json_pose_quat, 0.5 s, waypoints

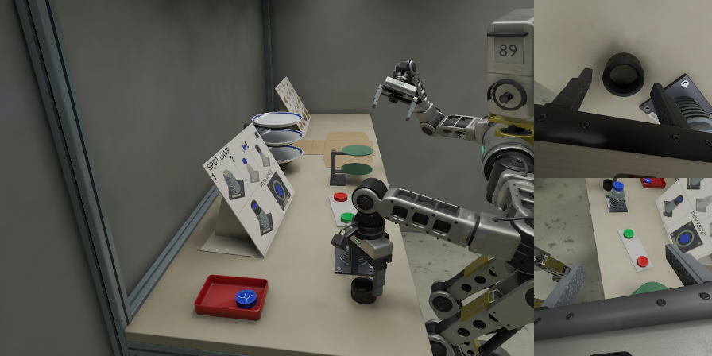R 399 -89 291, 3 84 -54, 92 19 35, 110. L 318 526 49, 0 0 -100, 76 -65 0, 81. Base. Camera 163 1233 602, 45 -80 -39, -88 -47 -5
{"right": {"position": [0.399, -0.089, 0.291], "rotation": [0.250, -0.488, -0.730, -0.408], "gripper": 0.110}, "left": {"position": [0.318, 0.526, 0.049], "rotation": [0.000, 0.909, 0.416, -0.002], "gripper": 0.081}, "base": [0.000, 0.000, 0.000]}

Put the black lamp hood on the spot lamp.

{"left": {"position": [0.318, 0.526, 0.017], "rotation": [-0.003, 0.887, 0.462, -0.001]}}
